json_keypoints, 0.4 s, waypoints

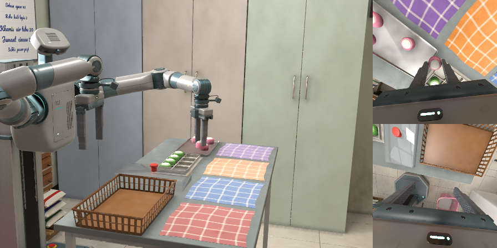R 403 -332 202, 0 0 -100, 0 -100 0, 128. L 689 240 73, 0 0 -100, 66 -75 0, 45. Base. Camera 1005 -1646 569, -20 96 -21, 98 20 2
{"right": {"points": [403.1, -332.4, 321.5, 402.8, -258.3, 201.6, 402.8, -406.3, 201.4]}, "left": {"points": [688.4, 239.4, 193.1, 710.0, 215.6, 73.1, 667.1, 264.2, 73.2]}, "base": [0.0, 0.0, 0.000]}

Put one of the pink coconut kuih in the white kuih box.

{"right": {"points": [403.0, -333.0, 321.3, 402.7, -258.9, 201.3, 402.8, -406.9, 201.2]}, "left": {"points": [661.3, 81.1, 196.6, 682.6, 56.7, 76.8, 640.4, 104.5, 76.5]}}
